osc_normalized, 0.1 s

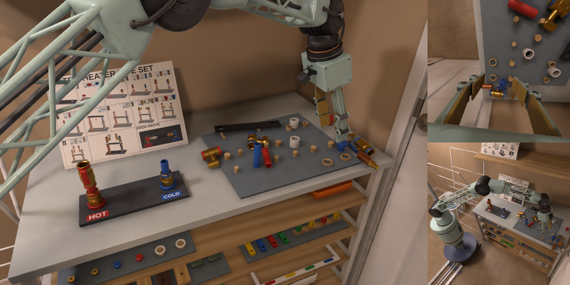R 1019 -487 124, 14 -22 -96, 80 59 -1, 84. Base. Camera 137 -496 623, 75 35 -55, 40 -92 -4

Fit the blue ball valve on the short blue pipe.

[0.088, -0.109, -0.033, -0.040, -0.030, -0.007, 0.05, 0.000, 0.000, 0.000]
